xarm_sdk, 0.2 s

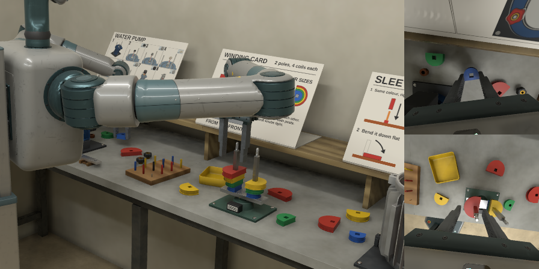R 573 -191 161, 0 0 -100, 26 -97 0, 65. L 563 473 45, 7 4 -100, 51 -86 0, 43. Base. Camera -483 -1405 707, 58 76 -29, 80 -60 5
right.set_servo_cartesian([572.6, -191.2, 160.6, -179.8, -0.1, 15.1])
right.set_gripper_position(431)
left.set_servo_cartesian([563.2, 472.9, 44.9, 180.0, -4.8, 30.7])
left.set_gripper_position(286)
base.move(0.0, 0.0, 0.0)

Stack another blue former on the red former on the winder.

right.set_servo_cartesian([578.4, -201.7, 219.8, -179.9, 0.0, 8.7])
left.set_servo_cartesian([565.0, 391.6, 70.0, 180.1, -4.9, 39.5])
left.set_gripper_position(219)
base.move(0.0, 0.1, 0.0)
